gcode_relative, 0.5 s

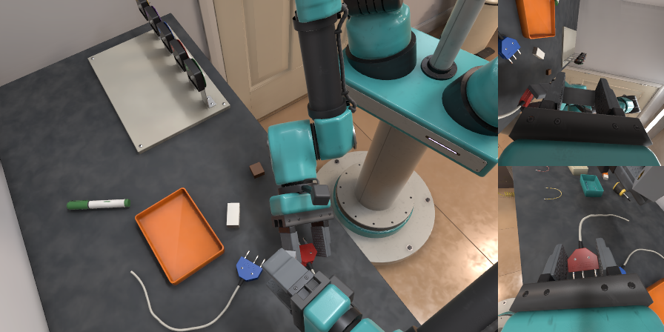R 624 60 88, 60 69 -42, 80 -49 34, 47. L 704 63 191, -10 -98 -17, -8 -16 98, 50. Camera 810 152 720, -34 -39 -86, -67 74 -7

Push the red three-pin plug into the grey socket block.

T1 G91 G1 X-5.6 Y-31.9 Z29.1 A-1.9 B-19.0 C9.6 S37.3
T2 G91 G1 X-15.8 Y-1.8 Z1.9 A0.0 B0.0 C0.0 S39.7
